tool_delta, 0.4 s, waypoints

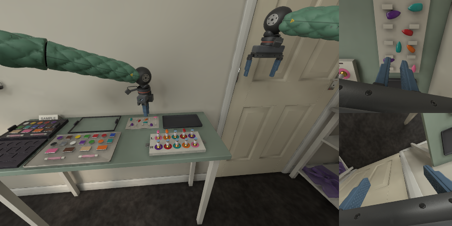R 430 137 621, 0 100 0, -100 0 7, 110. L -132 358 630, 0 100 0, 13 0 99, 21. Camera 434, 0 49 87, 100 0 0

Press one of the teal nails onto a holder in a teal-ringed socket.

R500500501500500500500 L505505532500501493500
